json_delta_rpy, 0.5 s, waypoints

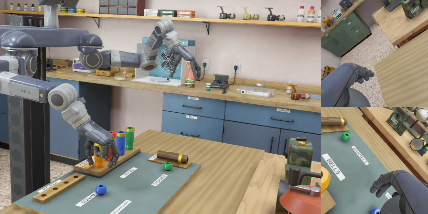R 563 -316 96, -1 2 -100, 90 43 0, 46, tips 15 16 124, 24 78 125, 6 77 125, -10 40 66, -21 39 60. L 560 274 315, -1 0 -100, -99 -17 1, 96, tips 15 12 123, 21 -106 124, 4 -106 125, -13 -107 122, -28 -104 102. Base. Camera 1200 -1142 511, -46 86 -22, 88 48 6

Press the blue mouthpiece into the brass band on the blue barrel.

{"right": {"position": {"x": 32.9, "y": -42.2, "z": -37.6}, "rotation": {"roll": -1.1, "pitch": -0.1, "yaw": -0.3}, "thumb": {"thumb_x": -0.3, "thumb_y": 0.0, "thumb_z": 0.0}, "index": {"index_x": 0.0, "index_y": 0.1, "index_z": 0.0}, "middle": {"middle_x": 0.0, "middle_y": 0.1, "middle_z": 0.0}, "ring": {"ring_x": -0.1, "ring_y": 0.0, "ring_z": -0.6}, "little": {"little_x": 0.4, "little_y": -0.3, "little_z": -0.4}}, "left": {"position": {"x": 0.0, "y": 0.5, "z": -0.3}}, "base": {"forward": -0.4, "left": -0.4, "turn_left": 0.0}}
